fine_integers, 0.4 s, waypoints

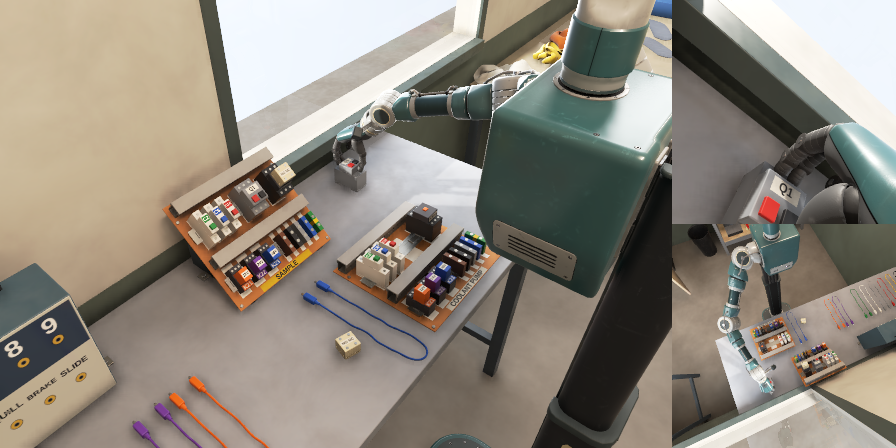R 681 -322 66, 0 -1 -100, 100 5 0, 52, tips 15 13 125, 23 80 126, 6 80 126, -10 40 66, -21 39 59. Base. Camera -97 597 883, 51 -56 -65, -75 -66 -3
68132,-32248,6621,21545,22760,-24,5157,1492,1337,12460,2342,8023,12569,620,7965,12550,-983,4008,6613,-2139,3900,5939,0,0,0

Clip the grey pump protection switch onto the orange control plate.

68096,-32298,6498,21545,22759,-26,2725,1497,2087,12462,2342,7056,12570,620,7521,12553,-991,4019,6547,-2078,3906,5875,-9,-19,1
